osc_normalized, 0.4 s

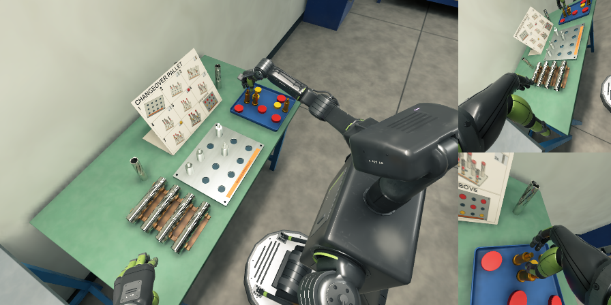R 607 -537 96, -1 -1 -100, 81 -59 0, 34, tips 15 23 124, 24 72 125, 6 71 125, -10 40 66, -22 39 60. L 371 386 338, 0 -1 -100, -71 71 -1, 96, tips 15 12 123, 21 -106 124, 4 -106 125, -13 -107 122, -28 -104 102. Base. Camera 194 352 977, 28 -48 -83, -86 -50 0

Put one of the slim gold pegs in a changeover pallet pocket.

[0.002, 0.004, -0.187, 0.000, 0.000, 0.000, 0.55, 0.001, 0.029, 0.000, 0.000, -0.030, 0.000, 0.000, -0.040, 0.000, 0.000, 0.000, 0.000, 0.000, 0.000, 0.000, 0.000, 0.000, 0.000, 0.000, 0.000, 0.000, -1.00, 0.000, 0.000, 0.000, 0.000, 0.000, 0.000, 0.000, 0.000, 0.000, 0.000, 0.000, 0.000, 0.000, 0.000, 0.000, 0.000, 0.000, 0.000]
